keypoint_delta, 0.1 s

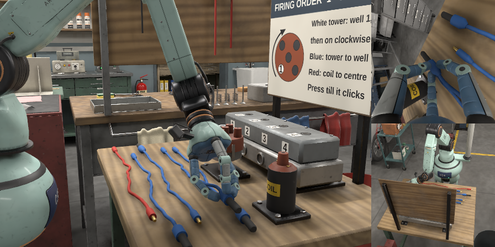R 71 270 644, 24 67 -70, -21 74 64, 15, tips 0 -13 145, 15 7 146, -17 5 146. Base. Camera 326, 0 21 98, 100 1 0

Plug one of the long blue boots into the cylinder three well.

R500484500497511510504488490t500506497i486494493m514496494 B500500500
